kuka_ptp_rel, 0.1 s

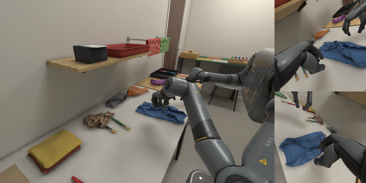R joints -4 57 -20 138 45 -57 21, 447 -163 886, 0 17 -99, 85 52 9, 36, tips 17 21 124, 26 73 125, 6 73 124, -15 73 121. L joints 17 53 -31 136 43 -67 33, 480 90 941, -1 -18 -98, -85 52 -9, 16, tips 16 -31 123, 25 -64 124, 6 -63 125, -14 -63 121. Torso joints 645. Base. Camera 292 672 1317, 47 -77 -43, -85 -53 2

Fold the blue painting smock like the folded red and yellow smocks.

R: PTP_REL {A1 -0.42, A2 -0.11, A3 -0.22, A4 0.36, A5 -0.63, A6 0.06, A7 0.22}
R: GRIP(39.2)
R: SET_thumb({thumb_x 0.1, thumb_y -2.9, thumb_z 0.0})
R: SET_index({index_x 0.1, index_y 3.0, index_z 0.0})
R: SET_middle({middle_x 0.0, middle_y 2.2, middle_z 0.2})
R: SET_ring({ring_x -0.4, ring_y 3.0, ring_z 0.0})
L: PTP_REL {A1 0.03, A2 -0.52, A3 -0.88, A4 0.20, A5 -1.15, A6 -0.17, A7 0.59}
L: GRIP(22.2)
L: SET_thumb({thumb_x 0.1, thumb_y 5.1, thumb_z 0.0})
L: SET_index({index_x 0.3, index_y -5.1, index_z 0.4})
L: SET_middle({middle_x 0.0, middle_y -4.7, middle_z 0.0})
L: SET_ring({ring_x -0.1, ring_y -5.8, ring_z 0.5})
